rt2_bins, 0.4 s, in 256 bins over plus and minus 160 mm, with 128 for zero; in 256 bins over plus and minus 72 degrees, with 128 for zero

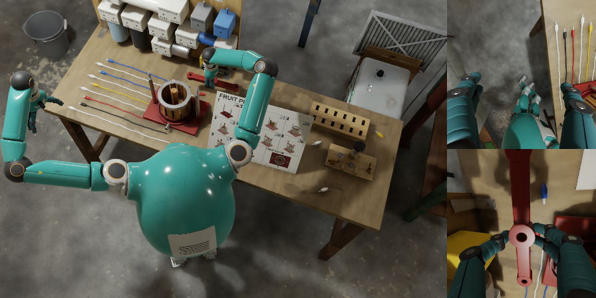R 538 -235 109, 16 -8 -98, -86 47 -18, 33, tips 0 -25 145, 12 25 147, -12 24 147. L 361 469 315, 1 0 -100, 64 -77 1, 126, tips 0 75 145, 12 -74 147, -12 -74 147. Base. Camera -609 12 1771, 42 -12 -90, -22 -98 3

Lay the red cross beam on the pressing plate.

0 130 170 190 128 129 125 218 128 128 128 128 128 128 128 128 128 128 128 128 128 128 128 0 128 128 128 128 128 128 128 128 128 128 128 128
